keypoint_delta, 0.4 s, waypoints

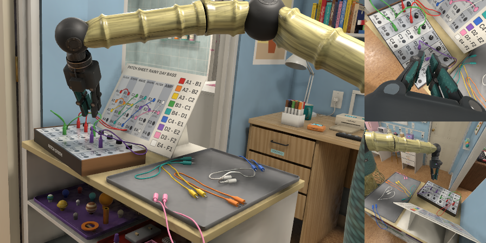R -245 222 1041, 8 86 50, 99 0 -15, 17. Base. Camera 1217, 2 23 97, 100 -8 0

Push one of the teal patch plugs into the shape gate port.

R515496537533518466527518426 B500500500
